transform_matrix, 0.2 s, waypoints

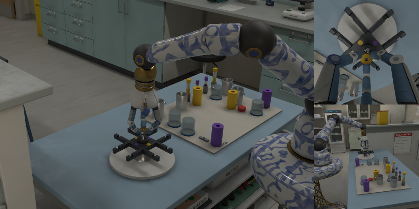R 492 321 125, 5 -4 -100, 95 31 4, 22, tips 0 -19 145, 16 9 145, -18 10 146. Base. Camera -310 1124 764, 61 -66 -44, -72 -69 3
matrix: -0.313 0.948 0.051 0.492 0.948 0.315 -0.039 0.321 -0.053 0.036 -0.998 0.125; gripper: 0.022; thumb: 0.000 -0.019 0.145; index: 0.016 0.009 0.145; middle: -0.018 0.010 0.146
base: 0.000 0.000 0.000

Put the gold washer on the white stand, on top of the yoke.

matrix: -0.326 0.944 0.057 0.493 0.944 0.328 -0.034 0.324 -0.051 0.042 -0.998 0.118; gripper: 0.008; thumb: 0.000 -0.013 0.143; index: 0.008 0.005 0.141; middle: -0.009 0.005 0.142
